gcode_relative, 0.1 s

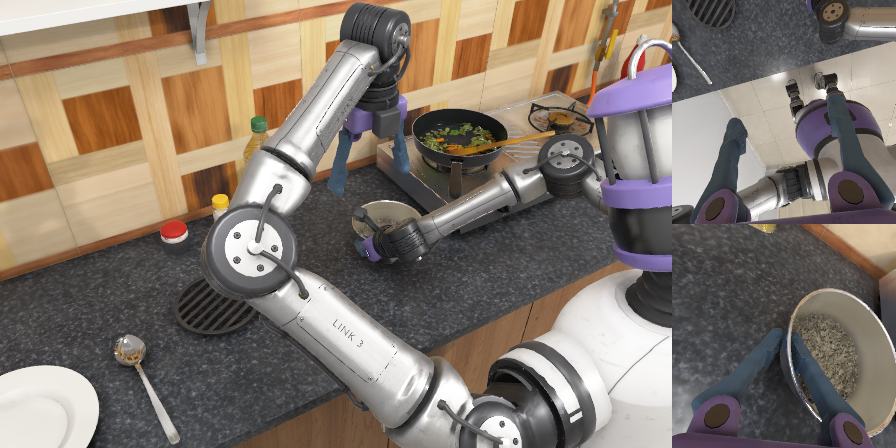R 654 28 904, 77 -2 -64, 11 -98 16, 3. L 407 181 1291, 0 0 -100, 0 -100 0, 100. Camera -189 572 1770, 68 -38 -63, -49 -87 0

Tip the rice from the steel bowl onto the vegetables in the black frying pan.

T1 G91 G1 X0.8 Y-1.2 Z12.0 A0.0 B0.0 C0.0 S0.0
